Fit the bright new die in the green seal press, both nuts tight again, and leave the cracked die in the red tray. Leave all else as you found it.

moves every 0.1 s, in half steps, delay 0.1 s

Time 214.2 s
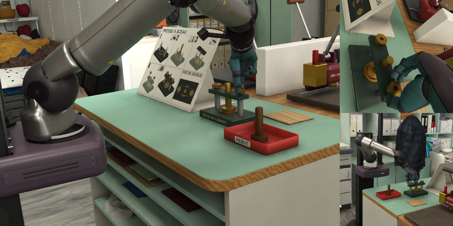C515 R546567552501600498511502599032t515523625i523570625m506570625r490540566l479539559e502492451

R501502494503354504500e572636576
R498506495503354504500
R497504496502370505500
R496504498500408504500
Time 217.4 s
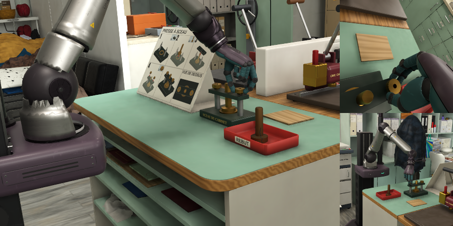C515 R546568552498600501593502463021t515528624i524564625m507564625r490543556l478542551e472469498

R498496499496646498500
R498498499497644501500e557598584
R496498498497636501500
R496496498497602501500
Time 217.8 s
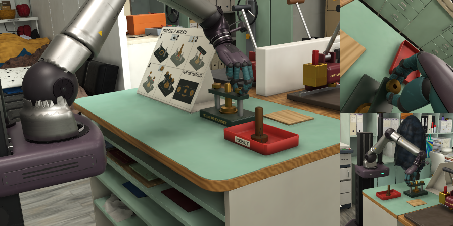C515 R546568552500600501542501409021t514528624i524564625m507564625r490543556l478542551e477480512

hold
hold
hold
hold
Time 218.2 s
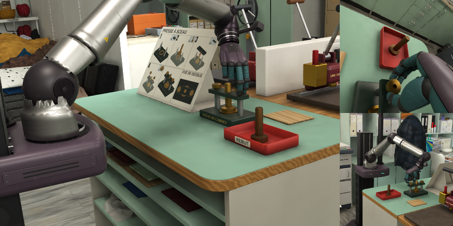C515 R546568552500600500508500400021t515528624i524564625m507564625r490543556l478542551e483489517

R498496499
hold
hold
R498494499499492502500t505521493i498490497m499491496
R498492499500480500500t502507498i499497499m500497499
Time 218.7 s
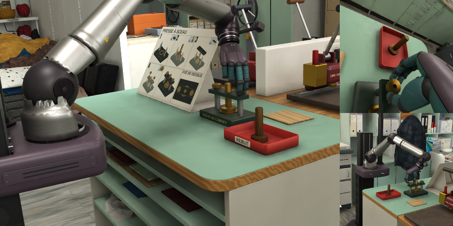C515 R546568552500600500507500400021t515528624i524564625m507564625r490543556l478542551e483490518

R499490497500444500500t500499500i500501500m500501500
R499492497500406500500t499497500i500503500m501503500
R499492497500378500500t499496500i500504500m500504500e453414437
R496496498500362500500i500503500
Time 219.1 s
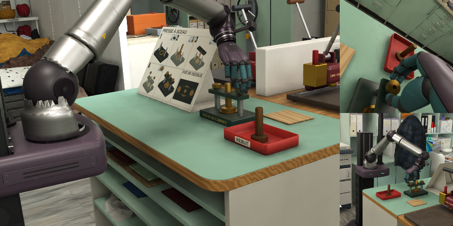C515 R547567552500600500537500407027t515525624i524567625m507567625r490543556l478542551e480485515

R496498498500358500500i500501500m500502500
R496500500500354500500t500499500r500499501l500500501
R494500499500354500500
R494500499500354500500r500499502l500499502
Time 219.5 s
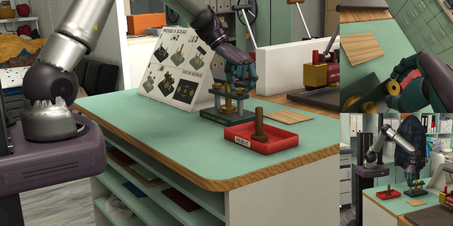C515 R547567552499600500590501456031t515523624i524569625m507569625r490543556l478542552e473472503

R495498497500360500500t500501500i500501500l501498503e503468394
R495500497501364498500r500498506l501497504
R497498496503374499500r500500504
R499498497503382499500r500499503l501499503
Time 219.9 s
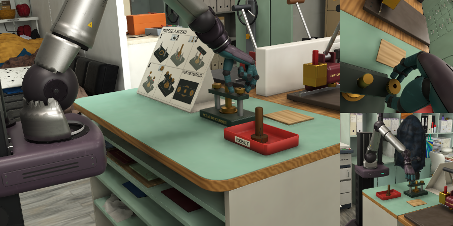C515 R546568552498600498596502528031t515523624i524569625m507569625r490541561l479539555e472466488

R501496498503388499500r500500502e605556351
R501496498504392500500l500500502
R501492498504388500500r500500502
R504490495506380501500r500500502l500500501
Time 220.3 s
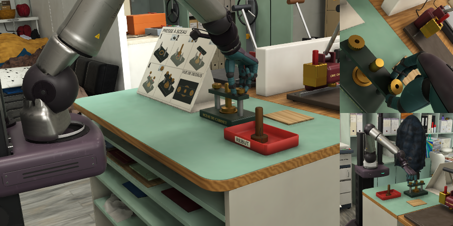C515 R545568552500600497564503577031t515524624i524570625m507570625r490541563l479539558e485472468

R504488495506370501500l500500501
R505490494505362503500r500500502
R503494495505358503500e600678496
R500500496503356504500
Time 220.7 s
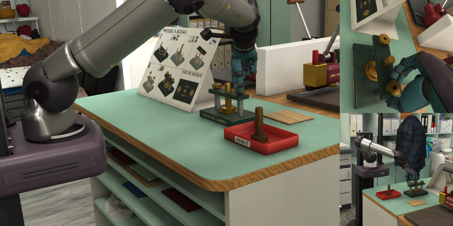C515 R546567552502600498502502600031t515524624i524570625m507570625r490541566l478539559e504495450

R499504497503354504500
R497506496502356505500
R496504498502388505500
R495502497500430504500
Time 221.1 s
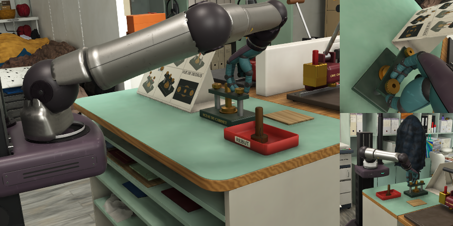C515 R547568552502600500433502574031t515524624i524570625m507570625r490541566l478539559e515515459

hold
hold
hold
hold
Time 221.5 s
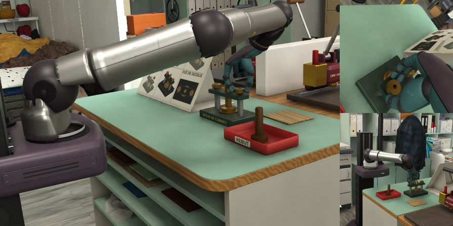C515 R546568552501600500419501558031t515524624i524570625m507570625r490541566l478539559e517519469

Rt500504500i500497500m500496500
R498500499500504500500t500505500i500496500m500495500
R498498499500514500500t500505500i500496500m500495500e501506485
R498498499500530500500t500499500i500496500m500494500
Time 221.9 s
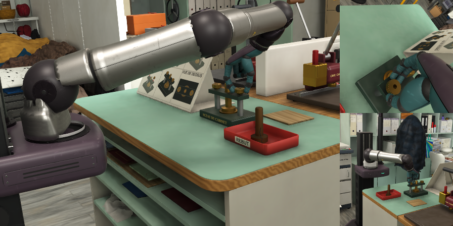C515 R546568552501600500419501559026t515526625i524567625m507566626r490541566l478539559e517519469

R498498499500564500500i500495500m500500499
R499500497500598500500t501511497i499497499m499496498r500500499
R499500497501626498500t503523494i499494498m499492496r500500497l501501498
R499498497503638499500t504530490i498490496m499487495e445400399
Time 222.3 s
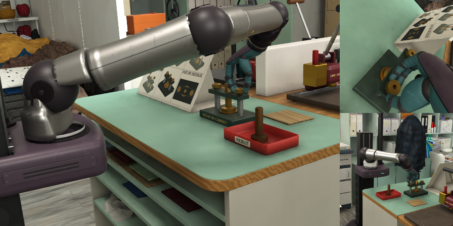C515 R546568552501600499443502582024t514526624i524565625m506565625r490541566l478539559e516517461

R496498498503644499500t504527491i498488496r500500497l501501497
R496498498504642500500t503523493i498489497m500488496r500500497
R496500498503636499500t503521493i498491497m500490496l500500498
R496500498503628499500t503523492i498490497m500489496r499500497l500500498
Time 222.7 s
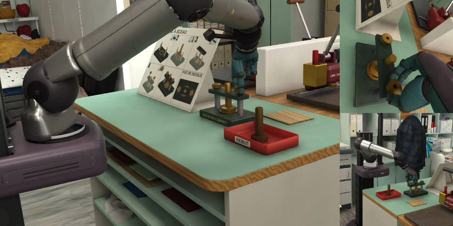C515 R546568552500600498514502599022t514528624i524564625m506564625r491541562l479540556e506499449

R496500498503618499500t504526491i498489496m500488495l500500498e372346624
R497500496503610499500t505527491m500487495r500500497l500501498
R499498497501608498500r500501497l500501498
R499498497501610498500t507527491l500501498e388436650
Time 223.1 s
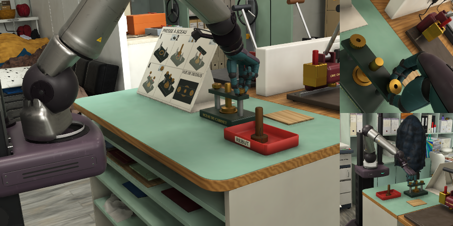C515 R546568552499600499569502572021t512528624i523564625m507565625r490541559l479540553e488474465

R499496497499618497500
R499496497500628496500t507526491i498488497r500501499l500501499
R498496499500638496500
R498496499498642495500e487530612
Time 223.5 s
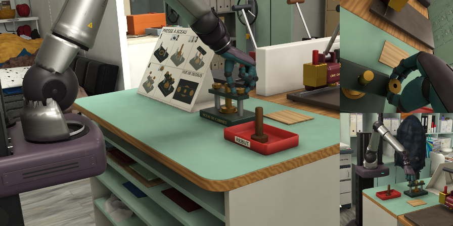C515 R546568552498600500598502519022t515529624i524565625m507565625r490542557l478541551e473466486

R500496500497644496500
R498498499496646498500
R498498499498646499500
R498498499498646499500
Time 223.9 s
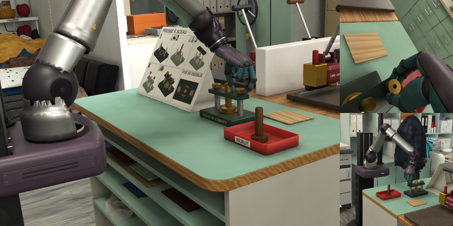C515 R546568552499600501584501446022t515528624i523564625m507564625r490542557l478542551e472471502

R498498499497644501500
R498498499497638501500
R496498498497602501500e550582547
hold
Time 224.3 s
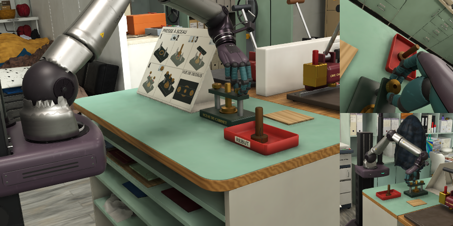C515 R546568552500600501525501403021t514528624i523564625m507564625r490542557l478542551e479484515

R496498498499526502500
hold
hold
Rt504524492i499489496m499489495r500501499
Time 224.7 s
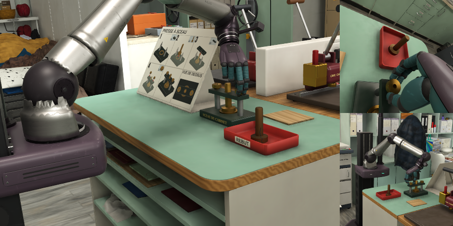C515 R546568552500600501508501400022t515528624i523564625m507564625r490542557l478542551e483490518

Rt502515496i499493498m499493497
R498494499499492502500t501505499i499498499m500497499
R499492497500480500500t500499500i499501500m501501500r500499501
R499492497500446500500t500497500i500503500m501503500
R499492497500410500500t500495500i500504500m500505500
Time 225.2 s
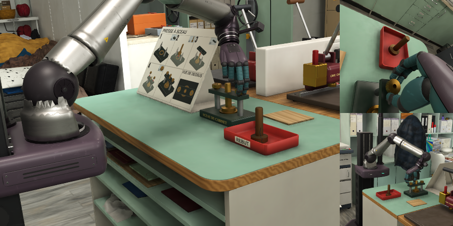C515 R546568552499600500510500401024t515527625i524566625m507565626r490543556l478542551e483489518

R498494499500380500500
R496498498500364500500t500498500e451412427
R496498498500356500500r500498503l500500503
R496498498500354500500t500501500r500499506l501498505
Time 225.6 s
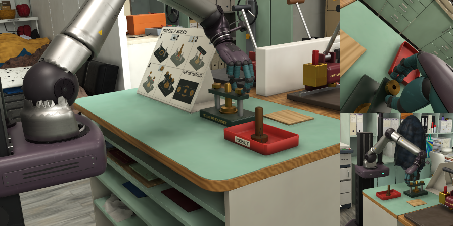C515 R547567552499600500559501419033t515522625i524570626m507570626r490542557l478542551e476478511

R496498500500354500500r500499506l500499503
R494498499501354498500r500499503l501498505
R495498497501358498500r500500502l501498503
R495500497503364499500r500500502e528482389
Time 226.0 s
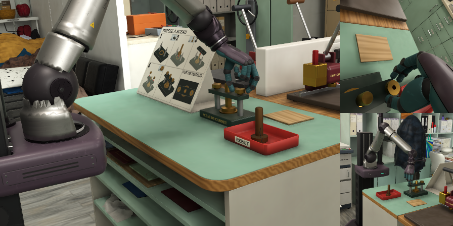C515 R546567552498600499598501482032t515523625i524570626m507570626r490540563l478540556e471468497

R496500498503372499500l500500502
R499498497503380499500r500500502
R501496498504388497500t500501500
R501494498504392497500e619586340
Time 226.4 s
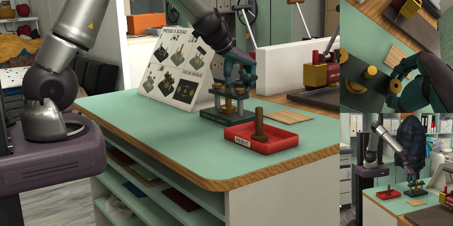C515 R546568552498600498587503550032t515523625i524570626m507570626r490540565l479539559e476467480

R503492499504388500500
R504488497504380500500
R505488494505370503500
R505488494505364503500
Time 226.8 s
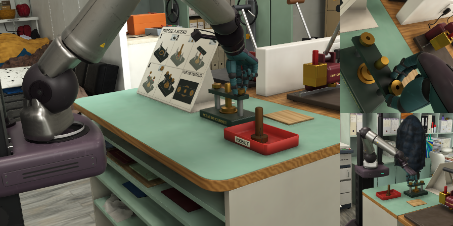C515 R545569552500600497545503589031t515524625i524570625m507571626r490540566l479539560e495481457

R504494493505358503500
R502498496505356503500
R499502497503352504500
R499504497502356505500e548600628
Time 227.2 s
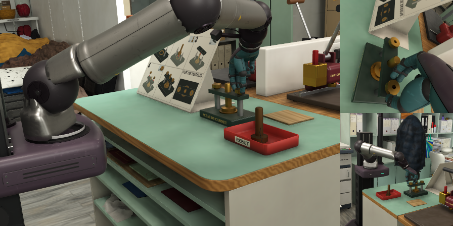C515 R546567552502600498474502597031t515524625i524570625m507571626r490540566l479539560e511507451

R496504498500386504500
hold
R495502496500466504500
hold
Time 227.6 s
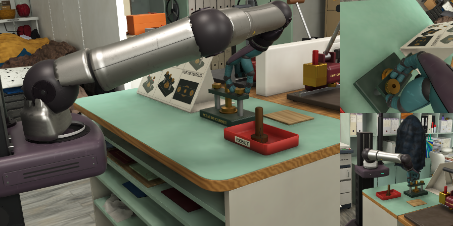C515 R546568552502600500422501562031t515524625i524570625m507571626r490540566l479539560e517519467

hold
R498498499
hold
Rt500504500i500496500m500495500
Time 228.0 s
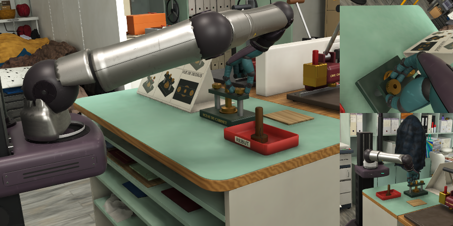C515 R546568552500600500418500558031t515524625i524570625m507571626r490540566l479539560e517520469

R498498499500502500500t500506500i500495500m500494500
R498498499501504498500i500495500m500494500
R498498499501514498500t500500499i500494500m500494500
R496498498500526500500t501506498i500497499m500497498
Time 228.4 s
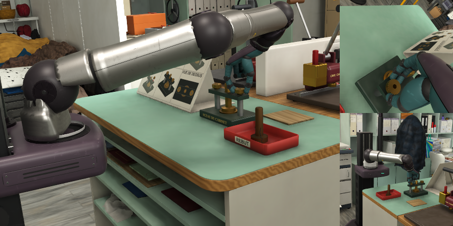C515 R546568552500600500419500558025t515526625i524566626m507566626r490540566l479539560e517520469

R499500497500558500500t502517496i499494498m499493497r500500498l500500498
R499500497500592500500t503528491i498490496m499490495r500500497
R499498497500620500500t504530490i498488496m499488495l501500497e467438390
R496498498501634498500t503528490i498486496m500487495r500500497
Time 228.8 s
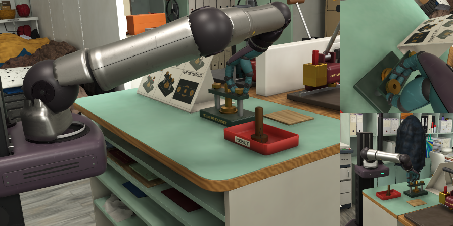C515 R546568552501600500435501576022t515527624i524565625m506564625r490540564l479539558e516516462

R496498498503640499500r500500497l501501497
R496498500503642499500
R496500500503638499500r500500497l500500498
R496500500503632499500l500500498
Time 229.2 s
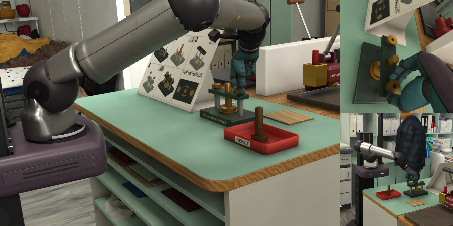C515 R546568552500600498501502600022t514528624i524564625m507564625r491540561l479540555e507500449

R496500498503620499500t505528490i498488496r499501497l500500498
R497500496501612498500
R497500496501608498500t507528490m499487494l500501498e375402655
R497498496501608498500
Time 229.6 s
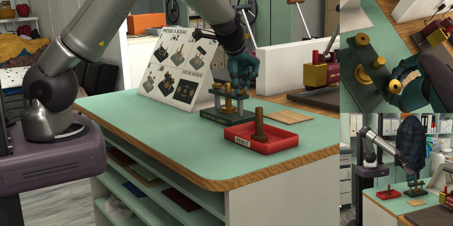C515 R546569552499600499562502578021t512528624i524563625m507565625r490541558l479540553e489474464

R498498499501616498500m499486494r500501499
R498496499499626497500
R498496499499636497500i497486495r500501499l500501499e453508624
R498496499497642496500
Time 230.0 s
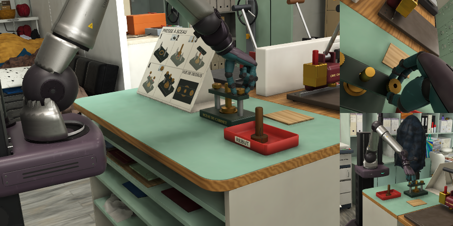C515 R546569552498600500595502530021t515529624i525565625m506565625r490541557l478541551e473466486

R498496499497644496500
R498498499495644496500m499487495r500501499
R498498499496644498500
R498498499496644498500e545586594
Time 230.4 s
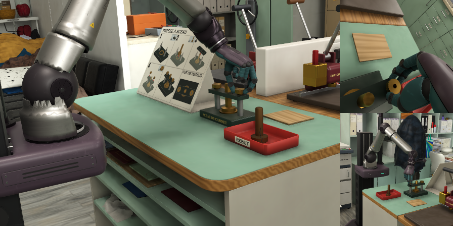C515 R546568552498600501591502458021t515528624i524564625m506564625r490542556l478542551e471471502

R498498499497644501500
R498498499497642501500
R496498500497610501500
R496498500497568501500
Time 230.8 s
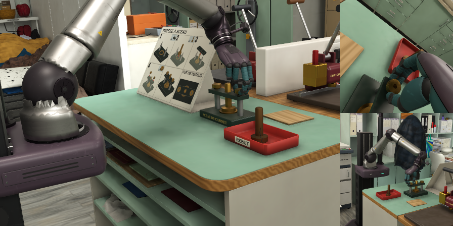C515 R546568552500600501537501407021t515528624i524564625m505564625r490543556l478542551e478483515

hold
hold
hold
hold
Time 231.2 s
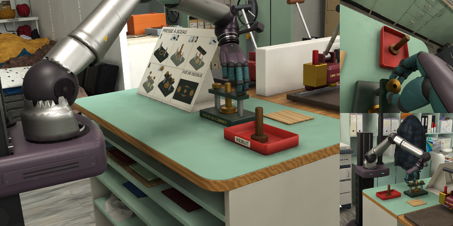C515 R546568552500600501508501400021t516528624i524564625m505564625r490543556l478542551e482490519

R499494497500494500500t502524492i498488496m500490496
R499492497500480500500t501510498i499495499m500496499
R499492497500444500500t500499500i500501500m500501500
R499492497500406500500t500497500i500503500m500503500e460432458
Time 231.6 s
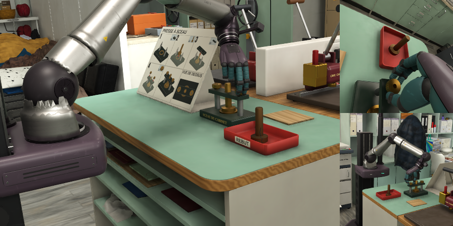C515 R546568552500600500510500401022t516528624i524565625m505564625r490543556l478542551e481489519

R499494497500378500500t500496500i500504500m500504500e452414439
R499494497500362500500
R496498498500356500500t500498500m500502500
R496498500500354500500
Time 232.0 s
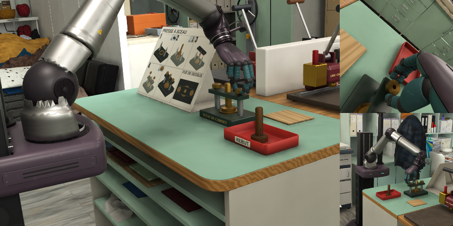C515 R547568552499600500560501420030t516524625i524569625m505568626r490543556l478542551e475478511

R495498497500354500500t499499500r500498503l500499501
R495498497501356498500t499500500m501501500r500498506l501498505
R495498497501360498500r500499504l500498504e507466394
R495500497503366499500r500501505l501499506
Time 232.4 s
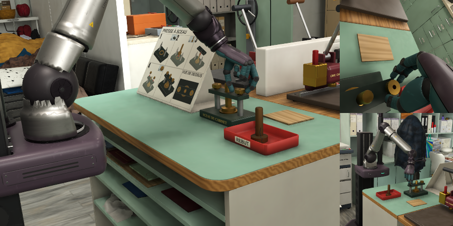C515 R546568552498600499599501484032t515523625i524569626m506569626r490541558l478541552e470468498

R497498496503374499500r500500505
R501498498503382499500l501500504
R502496496503390499500r500499503l500500502
R504494497503394499500e621584341
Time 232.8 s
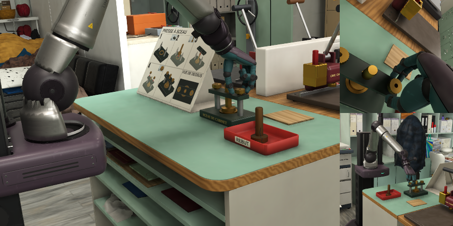C515 R545568552499600498586502550032t515523625i524569626m506570626r490541565l479539558e476466480

R504492497504390500500
R504490497506382501500
R504490495506372501500
R505490494505364503500
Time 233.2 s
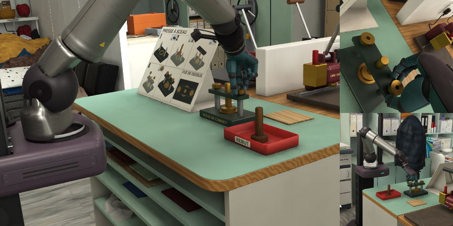C515 R545569552500600497544503590032t515523625i524569625m506570626r490540566l479539559e494481458

R505494494505358503500
R503498495503356504500
R500504496503354504500e566626593
R497504496502356505500
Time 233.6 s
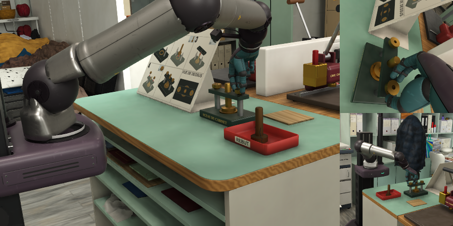C515 R546567552502600498474502597032t515523625i524569625m506570626r490540566l479539559e510506452

R495504496502386505500
hold
R495502496498466504500
hold
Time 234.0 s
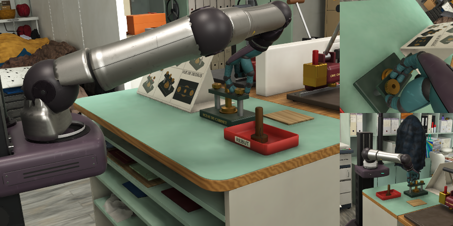C515 R546568552502600501422501562032t515523625i524569625m506570626r490540566l479539559e516518467

hold
hold
R498500499500502500500t500505500i500496500m500496500
R498498499500506500500t500506500i500495500m500494500
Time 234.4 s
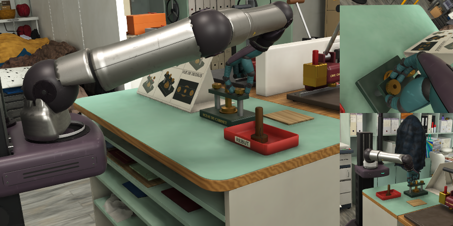C515 R546568552501600500418501558032t515523625i524569625m506570626r490540566l479539559e517519469

R498498499500516500500t500506500i500494500m500494500
R498498499500530500500t500500499i500494500m500494500
R498500499500564500500t500508498i499497499m500497498e491480431
R499500497500598500500t502519495i498494498m500493497r500500498l500500498
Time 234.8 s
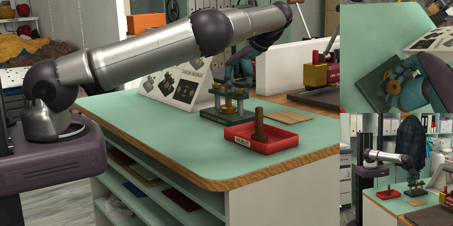C515 R546568552501600500422501563025t515525625i524564626m506565626r490540566l479539559e516518467

R499498497501624498500t503529491i498490496m499490495r500500497
R499498497503636499500t504529490i498488496m499488495l501500497
R496498498503642499500t504528490i498486495m499487494r500500497e426372437
R496498500503642499500r500500497l501501498
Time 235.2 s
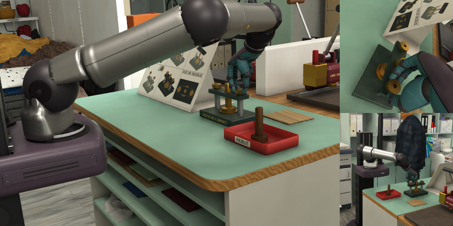C515 R546569552501600498467502595021t514528624i524564625m506564625r490540563l479539557e512509453

R496500500503638499500l500500498
R496500498503628499500r500500497l500500498
R496500498503618499500
R498498499504610497500t507528490m500487495r500501497l500501498
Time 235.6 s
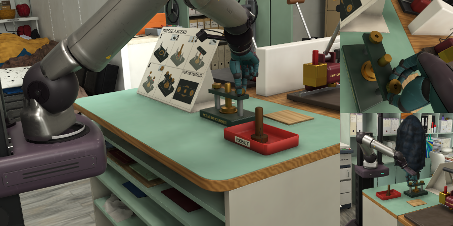C515 R546569552500600498539502592021t513528624i524563625m505564625r490540560l479540554e497484455

R499498497502606496500
R499496497501608498500e387438652
R499496497501618498500r499501498l500501498
R498496499501628498500
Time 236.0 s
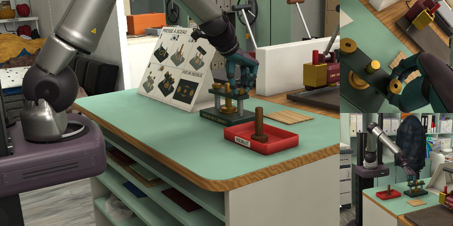C515 R546569552499600499583502556021t513529624i524564625m505565625r490541558l479541553e478468478

R498496499500636496500e456512621
R500496500497642496500i497485495r500502499
R500496500497644496500
R500496500496646498500
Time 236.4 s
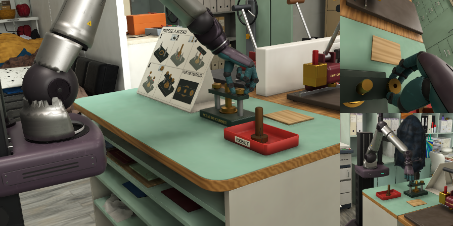C515 R546569552498600501600502492021t515529624i524564625m506564625r490542556l478542551e470467496

R498496499496646498500
R498496499496646498500
R498496499496646500500e557600584
R496496500497638501500
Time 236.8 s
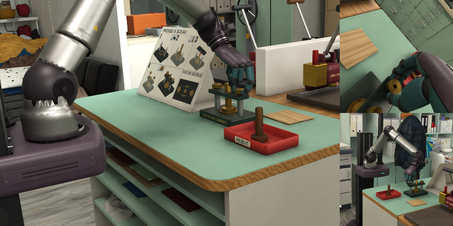C515 R546569552499600501566502425021t514528625i524563625m505564625r490543556l478542551e473477511

R496496500497602501500
R496496500497560501500
hold
R496496498499510502500
